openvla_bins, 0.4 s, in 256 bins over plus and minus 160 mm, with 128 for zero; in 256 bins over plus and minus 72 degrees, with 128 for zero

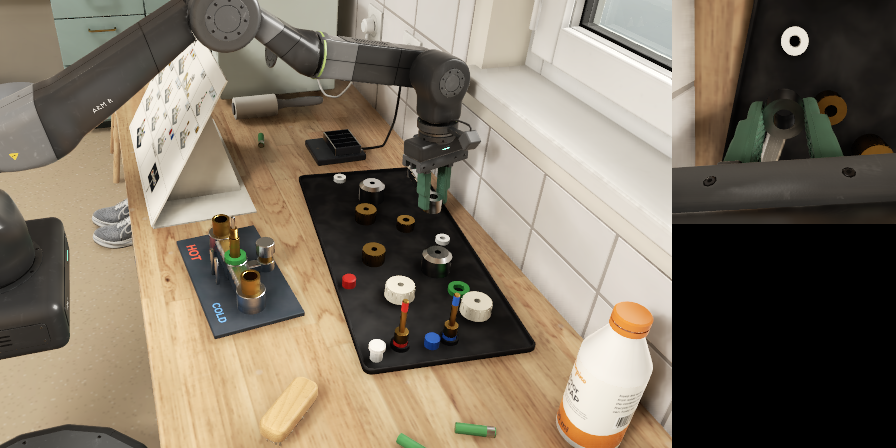R 174 -45 1163, 2 87 49, -83 28 -48, 31. Base. Camera 670, 4 -83 -56

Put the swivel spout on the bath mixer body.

72 117 85 130 97 107 1 128 128 128
